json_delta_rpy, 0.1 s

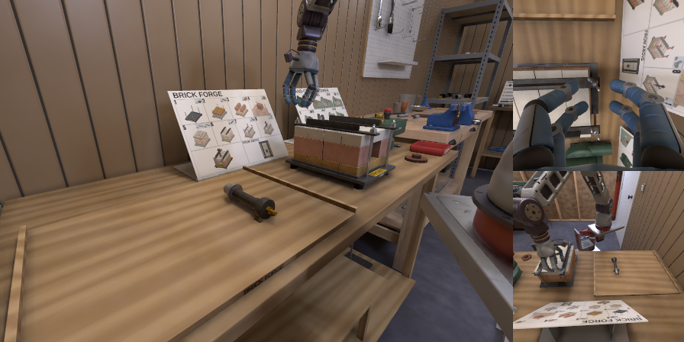R 630 -543 1048, 11 6 -99, 86 -50 7, 44, tips 18 -35 147, 18 24 147, -18 24 147, -18 -24 147. Base. Camera 501 288 1096, 30 -89 -34, -95 -32 -1

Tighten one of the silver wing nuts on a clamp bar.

{"arm": {"position": {"x": -0.2, "y": 0.9, "z": -0.9}, "rotation": {"roll": -1.0, "pitch": 1.3, "yaw": 7.2}, "grip": 0.23, "thumb": {"thumb_x": 0.0, "thumb_y": 3.5, "thumb_z": 0.4}, "index": {"index_x": 0.0, "index_y": -1.2, "index_z": -0.1}, "middle": {"middle_x": 0.0, "middle_y": -1.3, "middle_z": -0.1}, "ring": {"ring_x": 0.0, "ring_y": 1.3, "ring_z": -0.1}}}
